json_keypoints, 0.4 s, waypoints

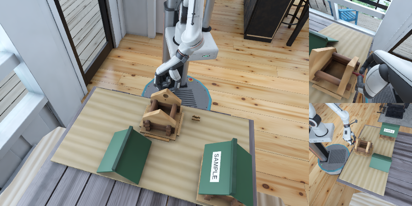R 490 -178 106, 38 10 -92, -37 -90 -24, 0, tips 24 52 155, 26 80 157, 10 63 93, -14 59 83, -30 58 75. Base. Camera 1177 -322 872, -63 7 -77, 10 99 0
{"arm": {"points": [445.1, -189.8, 216.8, 493.8, -169.0, 108.6, 486.5, -187.0, 103.8], "thumb": [24.3, 52.2, 154.6], "index": [25.7, 80.3, 157.0], "middle": [9.5, 63.0, 93.3], "ring": [-13.9, 59.2, 82.6], "little": [-30.5, 57.6, 74.8]}, "base": [0.0, 0.0, 0.000]}

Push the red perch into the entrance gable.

{"arm": {"points": [449.3, -191.5, 216.7, 498.0, -170.8, 108.6, 490.7, -188.8, 103.7], "thumb": [25.3, 56.0, 152.7], "index": [25.9, 77.0, 155.0], "middle": [9.4, 63.3, 93.0], "ring": [-14.3, 59.6, 82.4], "little": [-30.5, 58.4, 74.1]}, "base": [0.1, 0.0, 0.000]}
